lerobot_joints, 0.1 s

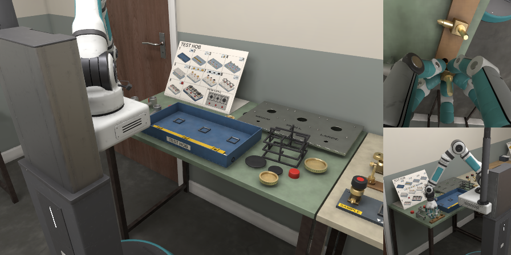R joints -49 32 118 8 34 -102, 333 343 55, -11 0 -99, -81 59 8, 15, tips 0 -16 146, 14 -5 147, 9 12 146, -9 12 146, -16 -5 146. Torso joints 695. Base. Camera -418 -760 632, 68 57 -47, 63 -77 -3
{"j1.pos": -48.9, "j2.pos": 32.2, "j3.pos": 118.4, "j4.pos": 8.0, "j5.pos": 33.6, "j6.pos": -102.0, "grip.pos": 9, "thumb_x.pos": 0.0, "thumb_y.pos": -16.3, "thumb_z.pos": 145.9, "index_x.pos": 13.9, "index_y.pos": -4.8, "index_z.pos": 146.5, "middle_x.pos": 8.7, "middle_y.pos": 12.4, "middle_z.pos": 146.0, "ring_x.pos": -9.1, "ring_y.pos": 11.6, "ring_z.pos": 146.3, "little_x.pos": -15.5, "little_y.pos": -5.2, "little_z.pos": 146.0, "t1.pos": 694.7, "forward.pos": 0.0, "left.pos": 0.0, "turn_left.pos": 0.0}

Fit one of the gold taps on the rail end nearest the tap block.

{"j1.pos": -48.1, "j2.pos": 27.4, "j3.pos": 119.9, "j4.pos": 7.3, "j5.pos": 37.2, "j6.pos": -102.0, "grip.pos": 0, "thumb_x.pos": 0.0, "thumb_y.pos": -1.3, "thumb_z.pos": 137.4, "index_x.pos": -8.3, "index_y.pos": 2.7, "index_z.pos": 131.2, "middle_x.pos": -4.0, "middle_y.pos": -5.2, "middle_z.pos": 132.5, "ring_x.pos": 4.4, "ring_y.pos": -6.6, "ring_z.pos": 132.0, "little_x.pos": 5.7, "little_y.pos": 1.5, "little_z.pos": 132.5, "t1.pos": 694.6, "forward.pos": -0.1, "left.pos": -0.2, "turn_left.pos": 0.0}
